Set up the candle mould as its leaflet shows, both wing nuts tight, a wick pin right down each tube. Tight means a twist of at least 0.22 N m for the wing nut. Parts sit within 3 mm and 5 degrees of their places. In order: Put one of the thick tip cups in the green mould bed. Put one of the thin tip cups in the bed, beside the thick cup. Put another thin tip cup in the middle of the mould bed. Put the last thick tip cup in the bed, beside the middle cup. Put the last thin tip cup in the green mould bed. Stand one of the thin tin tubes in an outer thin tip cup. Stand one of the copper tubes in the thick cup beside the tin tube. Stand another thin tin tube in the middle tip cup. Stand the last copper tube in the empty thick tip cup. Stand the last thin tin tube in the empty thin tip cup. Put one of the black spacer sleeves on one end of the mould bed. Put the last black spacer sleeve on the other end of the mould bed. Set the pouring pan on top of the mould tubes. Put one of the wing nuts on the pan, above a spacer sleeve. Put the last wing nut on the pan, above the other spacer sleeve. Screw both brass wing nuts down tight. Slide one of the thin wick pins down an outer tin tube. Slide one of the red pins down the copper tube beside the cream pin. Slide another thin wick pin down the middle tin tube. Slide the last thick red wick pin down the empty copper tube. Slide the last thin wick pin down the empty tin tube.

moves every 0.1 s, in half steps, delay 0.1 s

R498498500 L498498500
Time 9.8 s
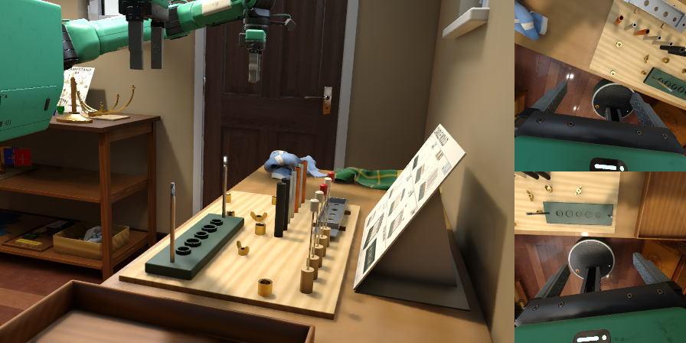C512 R453502460499600500494500400110e412460377 L499511578499600500493500400110e432468642

B504502497
B513506488
R500500500 B525512477
B536517467
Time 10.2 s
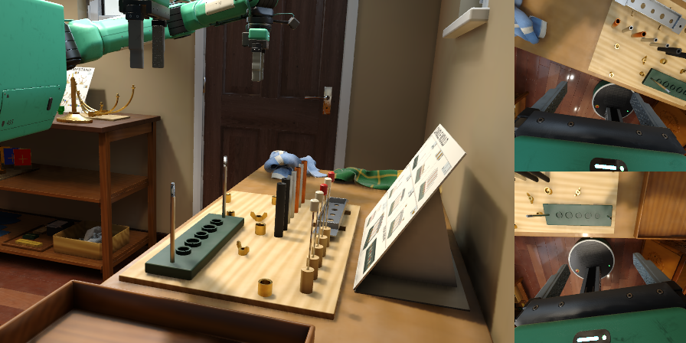C512 R455502458500600500490500400110e413460376 L506510574500600500490500401110e443468641

B544521461
B549522457
B548522458
B543519461
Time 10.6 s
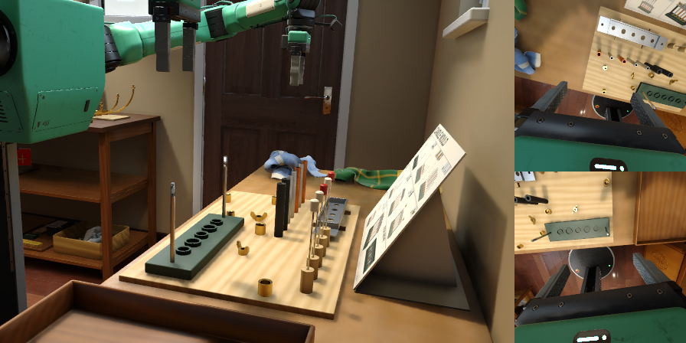C512 R470503452499600500478499402110e416460376 L534511562499600500478500403110e478468635

B533515470
B522510480
B510505491
hold
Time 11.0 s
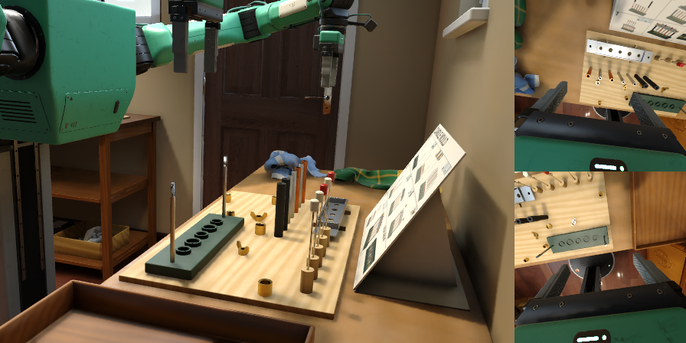C512 R476503448499600500472499404110e417459375 L547511553499600501471500404110e495467631

hold
hold
hold
hold
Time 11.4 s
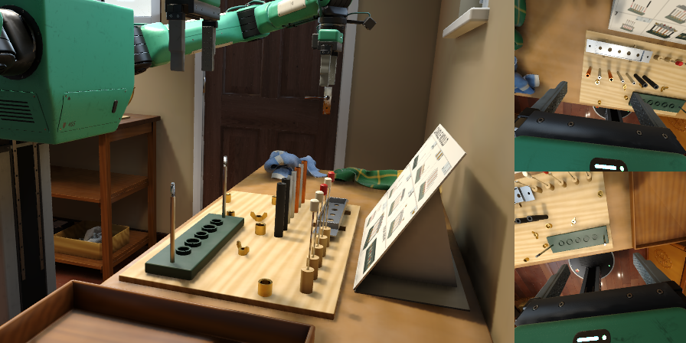C512 R475502448499600500472500404110e417460375 L546511553499600501471500404110e495468630

hold
hold
hold
hold
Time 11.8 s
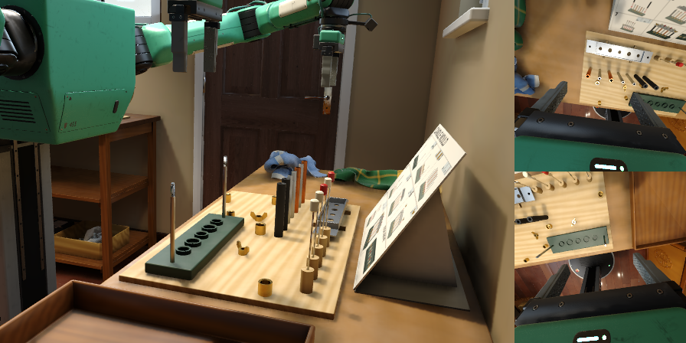C512 R475502448499600500472500404110e417459375 L546511553499600501472500404110e495468630

R513524493500500500460
R527554486500500500460
R539586478500500500460
R546606473500500500460e522546496
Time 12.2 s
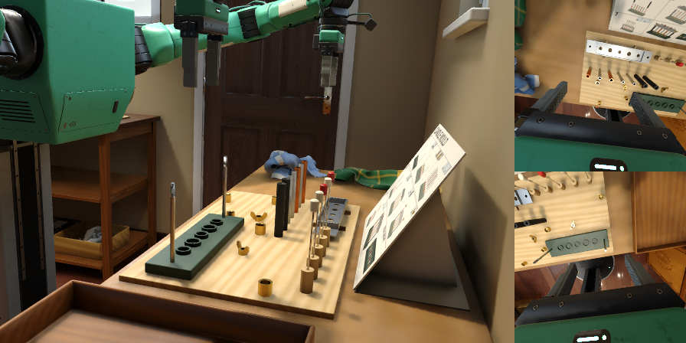C512 R480513445499600500472499404065e420465375 L546511553499600501472500404110e495468630

R549616472499500498473e523548498
R548616474499500498500e525552499
R548618474e529554503
R548616474e530552506
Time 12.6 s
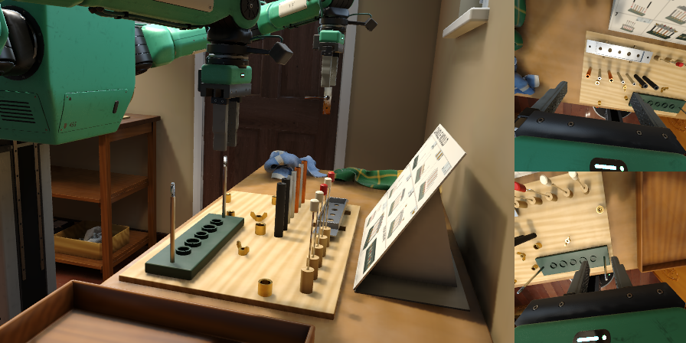C512 R491538439498600500472500404038e425476374 L546511553499600501472500404110e495468630

R548620474e531556508
R546620475e532554512
R546618475
R543612478
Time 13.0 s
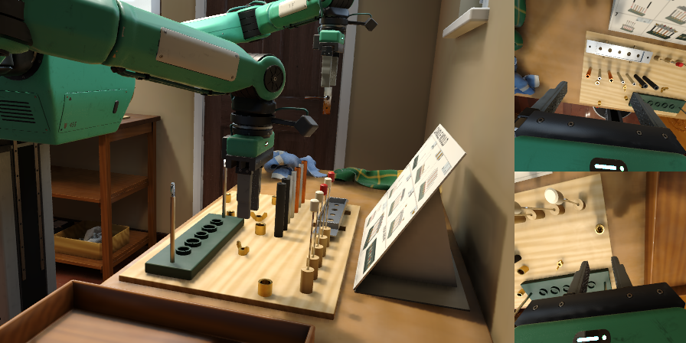C512 R502564434498600500472500404038e431487377 L546511553499600501472500404110e495468630

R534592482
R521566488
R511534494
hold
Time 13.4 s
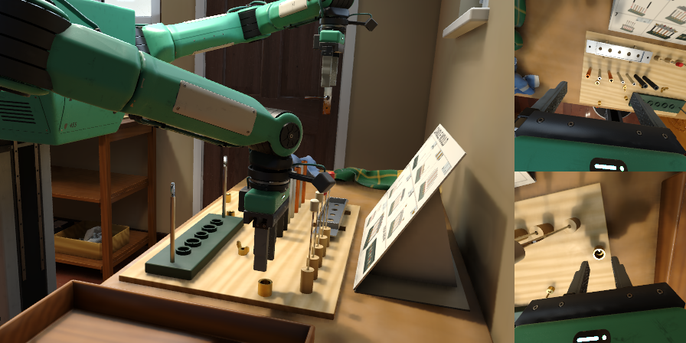C512 R507580431499600500472500404038e435495379 L546511553499600501472500404110e495468630

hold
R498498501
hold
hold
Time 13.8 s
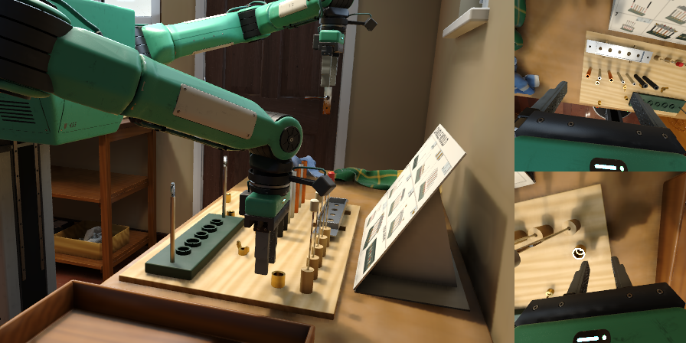C512 R507580431499600500472500404038e435495379 L546511553499600501472500404110e495468630

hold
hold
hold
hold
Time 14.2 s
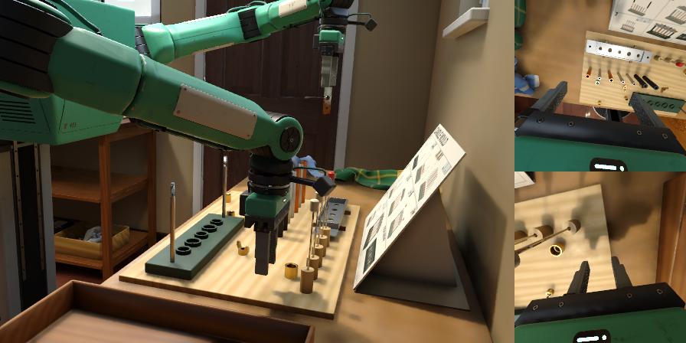C512 R507580431499600500472500404038e435495379 L546511553499600501472500404110e495468630

R511488517499500490500
R524478538494500479500
R543482561490500467500
R554492574488500460500
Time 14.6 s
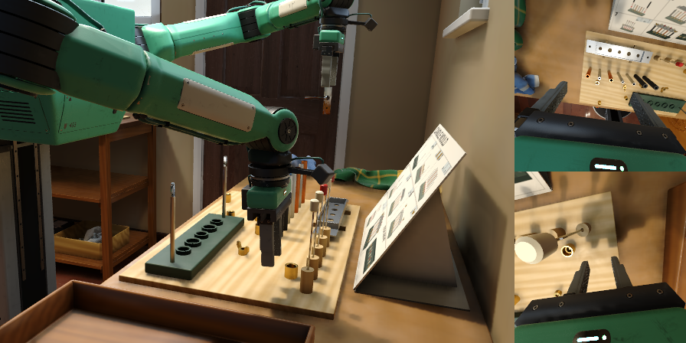C512 R513577438513599496472500404038e438494381 L546511553499600501472500404110e495468630

R545504567489498464500
R529512547492498473500e531510527
R514510521497500486500e515504514
hold
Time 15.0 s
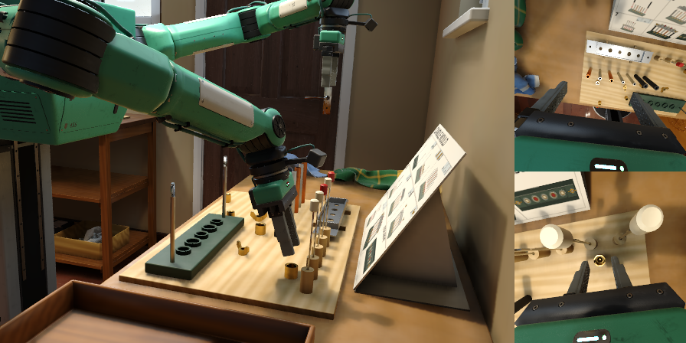C512 R520579449532594491473500404038e445495387 L546511553499600501472500404110e495468630

hold
hold
R497520499
R497538499
